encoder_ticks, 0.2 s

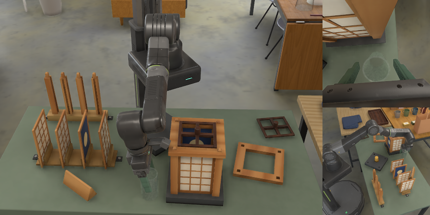R joints 29 72 30 12 78 -92, 694 -376 80, 11 18 -98, 86 -50 0, 83. Torso joints 479. Base. Camera 1502 -703 1013, -73 34 -60, 43 90 -2
2381,2870,2386,2187,2934,1006,83,479,0,0,2048

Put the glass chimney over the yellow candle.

2381,2875,2389,2187,2924,1004,53,479,0,0,2048
